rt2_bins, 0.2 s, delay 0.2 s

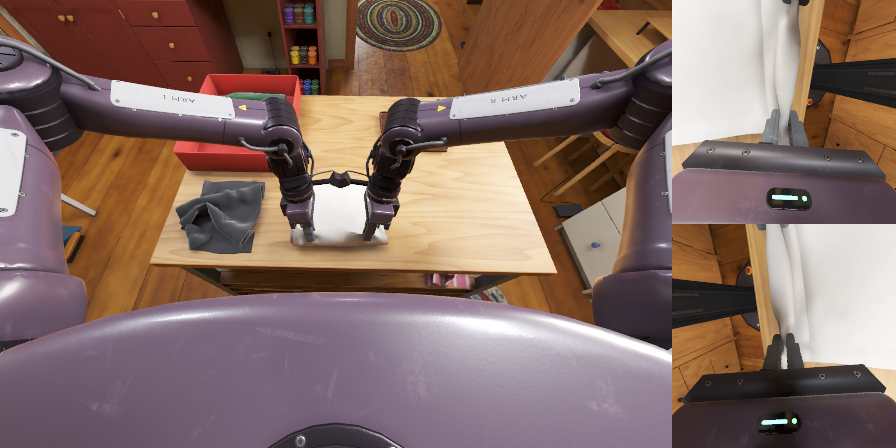R 356 -80 57, -32 15 -94, 95 -1 -32, 7. L 357 63 57, -33 -14 -93, -94 0 33, 13. Base. Head 0 63. Camera 99 0 604, 46 0 -89, 0 -100 0

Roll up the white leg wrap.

0 138 128 126 128 152 130 239 139 128 125 127 154 128 233 128 128 128 128 128
